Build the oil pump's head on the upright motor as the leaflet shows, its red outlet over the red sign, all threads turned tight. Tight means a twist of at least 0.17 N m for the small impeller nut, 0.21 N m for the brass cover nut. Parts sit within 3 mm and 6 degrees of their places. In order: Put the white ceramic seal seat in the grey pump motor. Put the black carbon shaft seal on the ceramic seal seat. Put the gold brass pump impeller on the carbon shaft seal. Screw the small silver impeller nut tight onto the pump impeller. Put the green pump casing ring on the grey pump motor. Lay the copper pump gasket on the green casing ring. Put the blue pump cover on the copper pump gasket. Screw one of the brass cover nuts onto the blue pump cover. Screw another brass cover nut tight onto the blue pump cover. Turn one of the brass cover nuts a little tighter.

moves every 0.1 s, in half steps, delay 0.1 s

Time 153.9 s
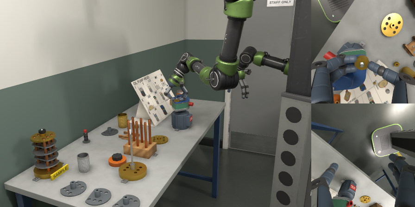C518 R614608636500600500541500409120t500431645i512568647m488568646e693564574 L526613624499600500402499479020t500517628i512479630m488482631e572565547

L499498497500524500500t500482487i500518492m500517491
L499498497500532500500t500481486i500519491m500517490
L499498496499536502500
L499498496499536502500t500482488i500520490
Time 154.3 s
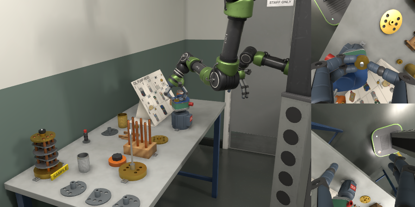C518 R614607636499600500541500409120t500431645i512568647m488568646e693564574 L526613625500600500400500490019t500516627i512479631m488482631e572565545

L500498494499536502500t500484489
L500502494500536500500t500487493i500522488m500517489
L500502494500536500500
L500502494500538500500
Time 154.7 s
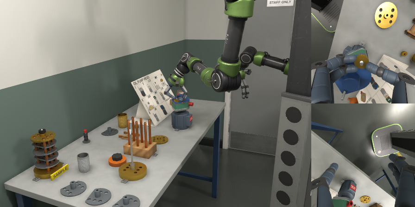C518 R614608636499600500541500409120t500431645i512568647m488568646e693564574 L526613625499600500401500512016t500514624i512478632m488483631e573566542

L498502493500538500500
L498502493500538500500
L498502493500536500500t500487494i500522487
L496502492500536500500
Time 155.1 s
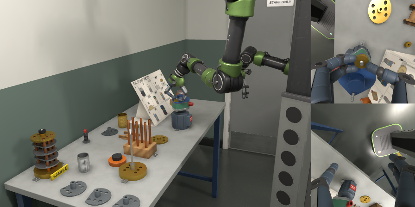C518 R614607636499600500541500409120t500431645i512568647m488568646e693564574 L526613625499600500406499533016t500514624i512478632m488483631e574566539

L496502492498538499500
L496502492498538499500
L496502492498536499500t500488495
L494502492498530499500
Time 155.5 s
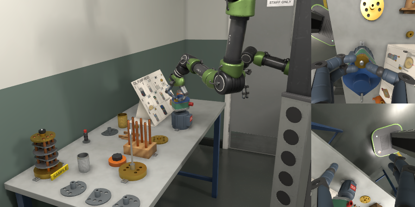C518 R614607636499600500541500409120t500431645i512568647m488568646e693564574 L527613625499600500415499553016t500514625i512478632m488483630e575567536

L494504492498522499500
L494504492499518497500
L494504494499516497500
L494506494498516499500
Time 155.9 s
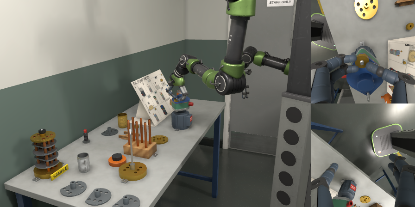C518 R614607636499600500541500409120t500431645i512568647m488568646e693564574 L527612625499600501423499564016t500514625i512479632m488484630e575567535

L494506494498514499500i500522486m500516489
L492506493498514499500
L492506493498514499500
L492506493498516499500
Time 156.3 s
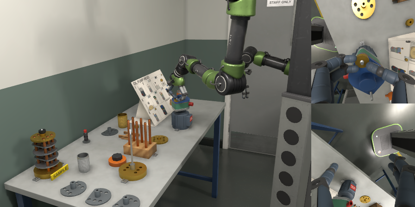C518 R614607636499600500541501409120t500431645i512568647m488568646e693564574 L527612625499600501428499569016t500514626i512478632m488484630e575567534

L492506493498516499500
L492506493498516499500
L492506493498514499500
Lt500487495i500523485
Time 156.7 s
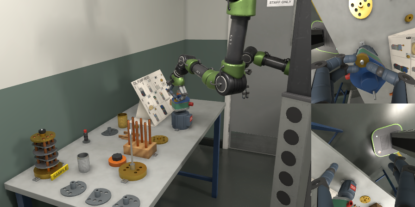C518 R614607636499600500541501409120t500431645i512568647m488568646e693564574 L527612625499600501433499575016t500515626i512478632m488485629e576567534

hold
hold
L490508492498504499500t500490496i500518489m500511492
L489508490t500497499i500507497m500504498
L485510487t500501500i500499500m500499500
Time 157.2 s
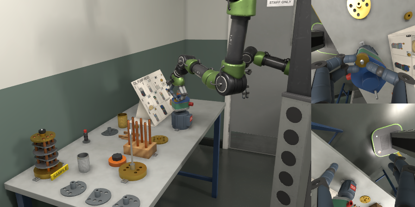C518 R614607636499600500541501409120t500431645i512568647m488568646e693564574 L527612625499600501436498577016t500515626i512478632m488485629e576567534

L484512486498498499500t500502500i500498500m500498500
L484512484498472499500t500504500i500497500m500497500
L486512485499442497500t500506501i500496500m500497500
L489510488499422497500t500513503i500493499m500491500
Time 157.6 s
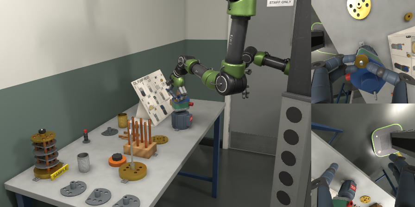C518 R614608636499600500541500409120t500431645i512568647m488568646e693564574 L526612625499600501433499574020t500516625i512476632m488480630e576567534

L492506491500414500500t500514504i500497499m500490500
L496502494500412500500t500509503m500491501
L500498500499412502500t500503502m500496501
L502498501499412502500m500501501
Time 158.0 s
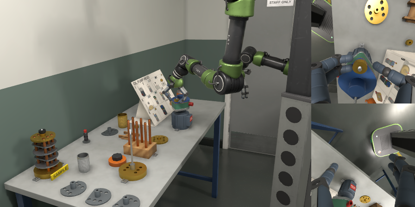C518 R613607636500600500541500409120t500431645i512568647m488568646e693564574 L525614623500600500406500533042t500530629i512472631m488471630e574567538

L504498501499416502500t500499500
L502498501500442500500
L501498498500470500500
hold
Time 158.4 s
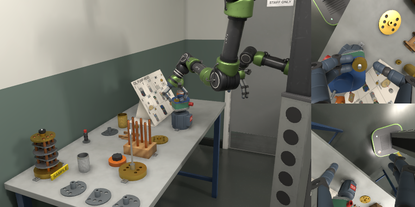C518 R614607636499600500541500409120t500431645i512568647m488568646e693564574 L525614623499600500401499484041t500529629i512472631m488471631e572565545

hold
hold
L501500498t500496500i500504500m500504500
L498502499t500495500i500505500m500505500
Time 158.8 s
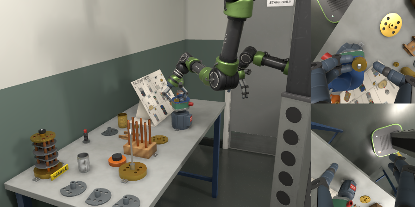C518 R613607636500600500541500409120t500431645i512568647m488568646e693564574 L525614623499600500402500480041t500529629i512472631m488472631e572565546

Lt500495500i500505500m500505500
L499502497t500495500i500501500m500502500
Lt500495500m500500499
Lt500495500m500499500
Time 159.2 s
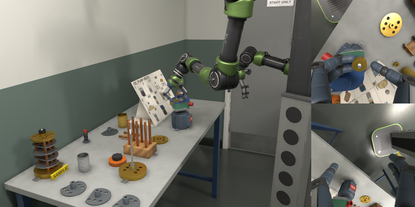C518 R614607636499600500541500409120t500431645i512568647m488568646e693564574 L525614623500600500402500480031t500524629i512475631m488475631e572565546

Lt500495500
Lt500495500
Lt500495500
Lt500495500
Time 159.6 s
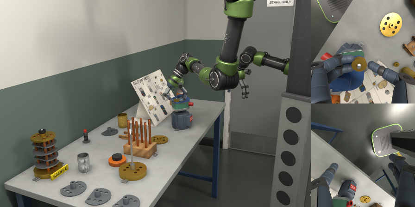C518 R614607636500600500541500409120t500431645i512568647m488568646e693564574 L525614623500600500402500480026t500517629i512474631m488474631e572565546

Lt500495500
Lt500495500
Lt500493495i500507497m500507497
Lt500486488i500514494m500514494
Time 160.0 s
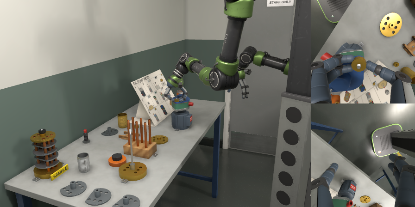C518 R614607636500600500541500409120t500431645i512568647m488568646e693564574 L525614623500600500402500480021t500512630i512474631m488474631e572565546

Lt500481483i500520491m500519491
Lt500482485i500518492
Lt500485489i500515494m500515494
Lt500488492i500513496m500512496
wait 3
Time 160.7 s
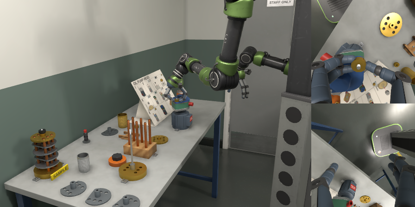C518 R614607636500600500541500409120t500431645i512568647m488568646e693564574 L525614623500600500402500480018t500511628i512476630m488476630e572565546

hold
L499498497
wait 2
L498498499500512500500t500484489i500515494m500515494
L498498499500522500500t500483487i500517493m500517493
L499498497500530500500t500482486i500518492m500518492
L499498497500532500500
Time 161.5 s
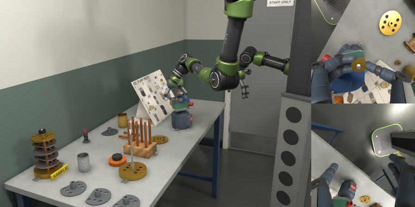C518 R614607636500600500541500409120t500431645i512568647m488568646e693564574 L524614624500600500401500488018t500511628i512476630m488477629e572565545

L499498497499534502500
L499498496501534503500
L500498494502528501500
L501498496500496500500
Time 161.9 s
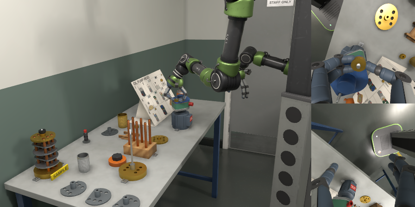C518 R614608636499600500541500409120t500431645i512568647m488568646e693564574 L524614624500600500400500507018t500511628i512475630m488477629e573566543

hold
hold
hold
hold
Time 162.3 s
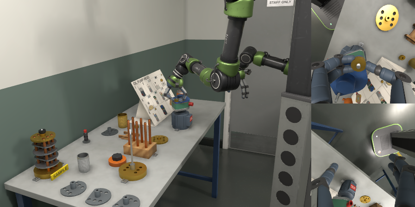C518 R613607636500600500541500409120t500431645i512568647m488568646e693564574 L524614624500600500400500501017t500511627i512475630m488477629e573566543

R508488509500504500500 L504496495t500486490i500515494m500513495
R517476520500508500500 L508492496t500495497i500505499m500505499
R530468544500516500500 L510488495t500501500i500499500m500499500
R544466563500524500500 L512484496t500501500i500498500m500498500
R559466583500534500500 L512476496t500502499i500497500m500497500
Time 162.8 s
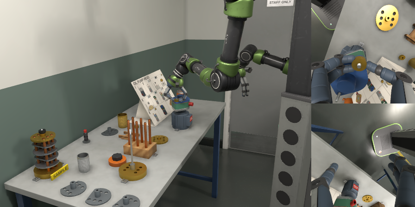C518 R616604640499600500537500407120t500431645i512568647m488568646e691564573 L525614624500600500400500502020t500513629i512475630m488477630e573566543

R570468595500542500500 L510466495t500502498i500495500m500496499
R574470602501546498500 L506460481500504500500t500515499i500491505m500491504
R572474606501546498500 L502458463500508500500i500494502m500493501
R565478597501540498500 L500474435500514500500t500512501i500498499m500498500
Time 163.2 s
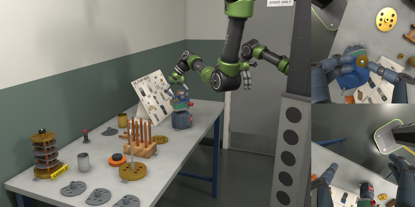C518 R627599656499600500515500401120t500431645i512568647m488568646e682566574 L526609623500600500400500503031t500519628i512470631m488472631e573566542

R557480584501532498500 L501490414500520500500i500503497
R544484563503522499500 L501504408500520500500m500502499
R532488544503514499500 L502506417500518500500
R520494523 L502506437500512500500
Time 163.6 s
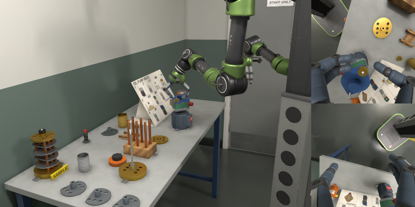C518 R637595672499600499494499400120t500431645i512568647m488568646e674567581 L526606610500600500401500513045t500531629i512469631m488469631e578567530

L502506456500508500500
L501504477
hold
hold
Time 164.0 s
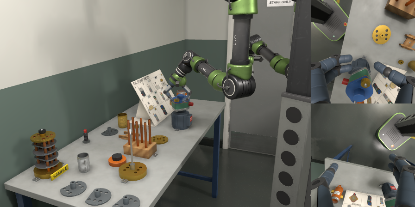C518 R640595675499600500491500400120t500431645i512568647m488568646e673567583 L526607601500600500402500519044t500531629i512470630m488470631e581567522

hold
hold
hold
hold
R501498496
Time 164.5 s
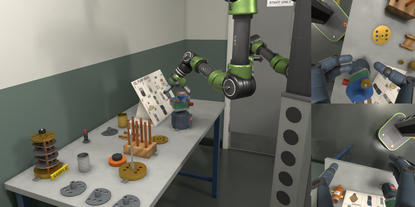C518 R639595675500600500491500400120t500431645i512568647m488568646e673567583 L526607601500600500402500519044t500531629i512470630m488470631e581567522

hold
L503500499
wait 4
B502507495
B506519487
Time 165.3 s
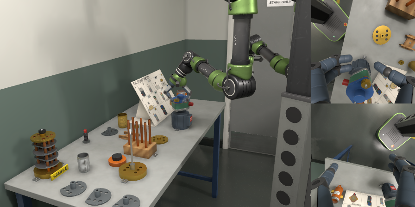C518 R640595675500600500491500400120t500431645i512568647m488568646e673567583 L527607601500600500402500519044t500531629i512470630m488470631e581567521

B511531478
B515542470
L487504496 B517551465
B519556461
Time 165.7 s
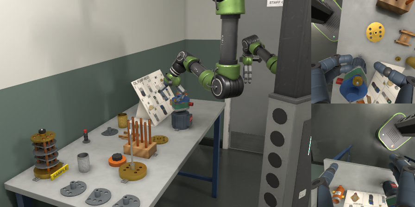C518 R635595670499600500483500401120t500431645i512568647m488568646e663567578 L517607605499600500404500527044t500531629i512470630m488470631e568567522

B520557460
B520555460
B518550463
B516543469
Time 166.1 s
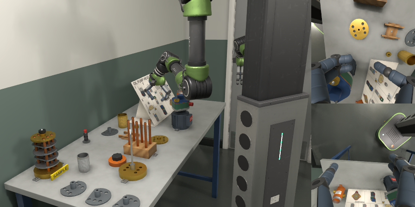C518 R624594663500600500471500404120t500431645i512568647m488568646e641567568 L498608613500600500408500538044t500531629i512470630m488470631e540567524

B512534476
B507522484
B503509493
hold
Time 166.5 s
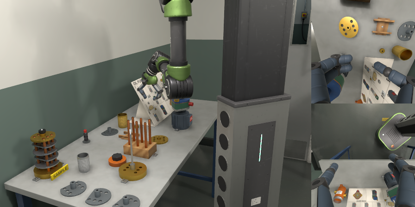C518 R618595660500600500465500406120t500431645i512568647m488568646e628567563 L490608618500600500410500544044t500531629i512470630m488470631e523567527

hold
hold
hold
hold
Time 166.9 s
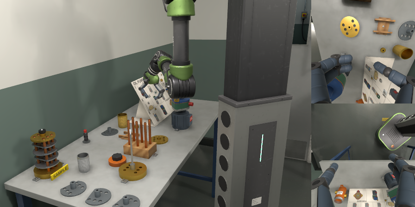C518 R620595660499600500465500406120t500431645i512568647m488568646e628567563 L492607618499600500410500544044t500531629i512470630m488470631e523567527

hold
hold
hold
hold
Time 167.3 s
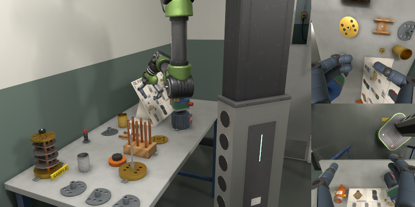C518 R619595660500600500465500406120t500431645i512568647m488568646e627567563 L490608618500600500410500544044t500531629i512470630m488470631e523567527

hold
hold
hold
L490498505500502500500
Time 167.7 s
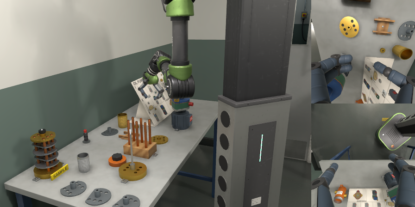C518 R619595660500600500465500406120t500431645i512568647m488568646e627567563 L491607618500600500410500544044t500531629i512470630m488470631e523567527

L481500513500506500500
L469516524500510500500
L460538533500514500500
L448562542500520500500
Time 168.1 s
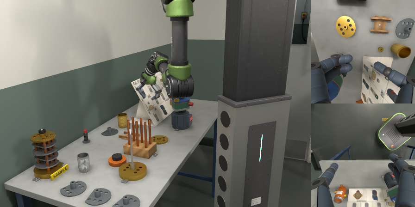C518 R619595660500600500465500406120t500431645i512568647m488568646e627567563 L487609621500600500412500548044t500531629i512470630m488470631e523567530

L440576548502526501500
L438586549502530501500
L439590550502532501500
L443594546502532501500
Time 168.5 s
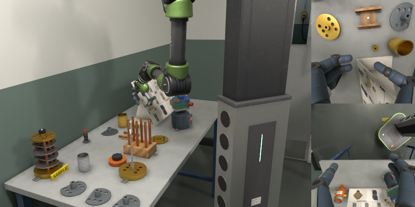C518 R619595660500600500465500406120t500431645i512568647m488568646e627567563 L477623630500600499421501561044t500531629i512470630m488470631e520567537

L449596540502530501500
L461590529502524501500
L472578520502518501500
L484560511502514501500
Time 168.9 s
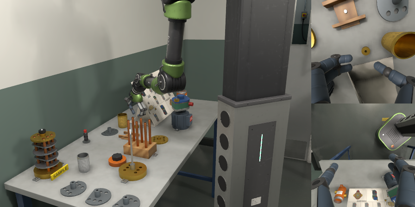C518 R619595660500600500465500406120t500431645i512568647m488568646e627567563 L468639637500600499432501574044t500531629i512470630m488470631e516566547

L492542506
L498524499
hold
hold
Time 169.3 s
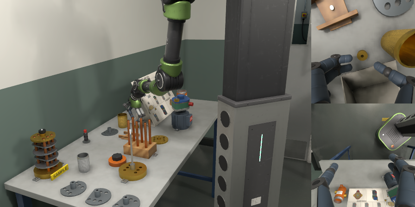C518 R619595660500600500465500406120t500431645i512568647m488568646e627567563 L467647639500600500436500577044t500531629i512470630m488470631e513565550

hold
L502514501500502500500
L500530500
L500544500
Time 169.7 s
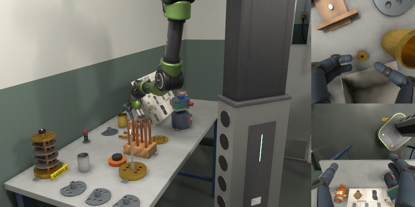C518 R619595660500600500465500406120t500431645i512568647m488568646e627567563 L467648639500600500436500577044t500531629i512470630m488470631e513565551

L501550498
L501542498
L501532498
hold
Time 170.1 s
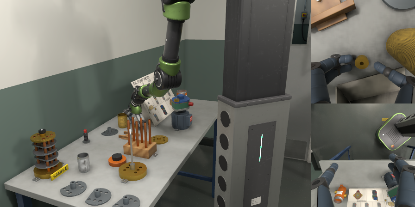C518 R619595660500600500465500406120t500431645i512568647m488568646e627567563 L467657639500600500437500577044t500531629i512470630m488470631e512564554

L501506498
hold
Lt500500501
hold
Lt500497501i500504500m500504500
